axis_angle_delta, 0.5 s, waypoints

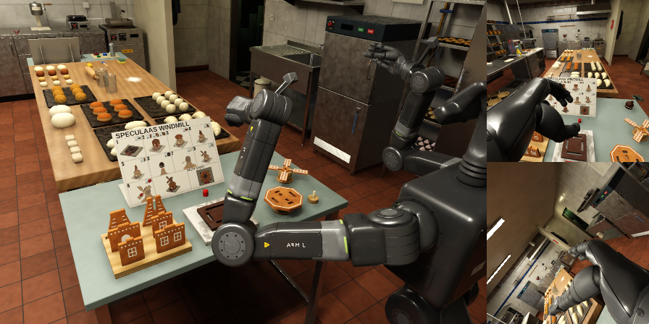R 499 -195 615, 85 52 12, 51 -85 9, 96, tips 15 -12 123, 21 106 124, 4 106 125, -13 107 122, -28 104 102. L 468 300 458, 47 -46 -75, -86 -41 -29, 41, tips 15 -18 124, 24 -74 126, 7 -74 125, -10 -40 66, -21 -39 60. Base. Camera -274 781 812, 74 -47 -48, -52 -85 4

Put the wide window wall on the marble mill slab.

right position: 0.0 0.0 0.0; rotation: 0.90 -0.29 -0.32 0.1
left position: 3.3 7.9 -11.1; rotation: 0.92 0.38 -0.11 35.3; gripper: 4.0; thumb: 0.0 -0.1 0.0; index: 0.0 0.0 0.0; middle: 0.0 0.0 0.0; ring: 0.0 0.0 0.0; little: 0.0 0.0 0.0
base: 0.0 0.0 0.0
